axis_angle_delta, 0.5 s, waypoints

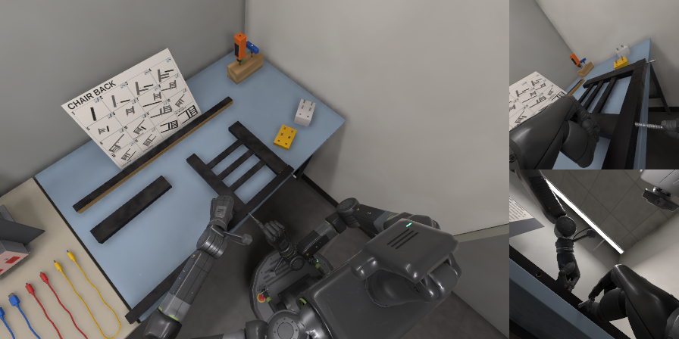R 349 99 14, 97 25 4, -6 6 100, 0, tips 15 37 125, 16 54 126, 7 45 63, -10 43 56, -22 42 51. L 455 163 34, 23 -27 -93, -78 53 -35, 0, tips 21 -44 80, 17 -49 125, 6 -43 75, -10 -40 66, -23 -39 60. Base. Camera 209 270 930, 34 -27 -90, -50 -86 7

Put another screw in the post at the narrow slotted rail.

right position: 0.8 0.2 0.0; rotation: -0.06 0.96 0.27 0.1; thumb: 0.2 0.9 -0.3; index: 0.1 -0.9 -0.3; middle: 0.0 -0.1 0.0; ring: 0.0 -0.1 0.0; little: 0.1 0.0 0.1
left position: 0.0 0.0 -0.8; rotation: 0.43 0.90 0.09 0.8; thumb: 0.0 -0.1 0.0; index: -0.2 -0.9 0.2; middle: 0.0 0.0 0.0; ring: 0.0 0.0 0.0; little: 0.0 0.0 0.0
base: 0.0 0.0 0.0
